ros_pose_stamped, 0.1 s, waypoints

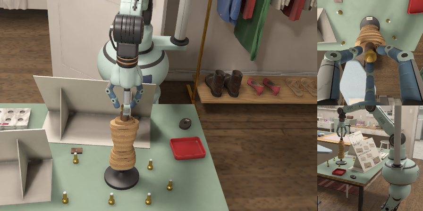R 593 -80 302, 1 1 -100, 49 87 1, 35, tips 0 -26 147, 22 12 147, -22 13 146. Base. Camera 1527 -155 991, -80 15 -58, 12 99 9
pose: {position: {x: 0.5930, y: -0.0804, z: 0.3017}, orientation: {x: 0.254, y: 0.967, z: 0.003, w: 0.003}}
gripper: {position: 0.0352}
thumb: {thumb_x: 0.0000, thumb_y: -0.0258, thumb_z: 0.1466}
index: {index_x: 0.0224, index_y: 0.0123, index_z: 0.1467}
middle: {middle_x: -0.0220, middle_y: 0.0128, middle_z: 0.1461}
base: {forward: 0.0000, left: 0.0000, turn_left: 0.000}

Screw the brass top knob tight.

pose: {position: {x: 0.5930, y: -0.0802, z: 0.3020}, orientation: {x: -0.071, y: 0.997, z: 0.002, w: 0.006}}
gripper: {position: 0.0359}
thumb: {thumb_x: 0.0000, thumb_y: -0.0255, thumb_z: 0.1467}
index: {index_x: 0.0229, index_y: 0.0128, index_z: 0.1467}
middle: {middle_x: -0.0214, middle_y: 0.0125, middle_z: 0.1462}
base: {forward: 0.0007, left: 0.0003, turn_left: 0.000}
